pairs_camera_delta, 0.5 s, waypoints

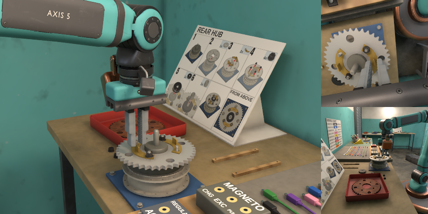R -48 64 811, -1 95 32, -87 15 -48, 13. Base. Camera 438, 0 -95 -32

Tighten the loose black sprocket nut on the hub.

position x=+0 y=+6 z=+3 rotation rx=+0.0 ry=+1.9 rz=+0.8 | base forward=+0 left=+0 turn_left=+0.0
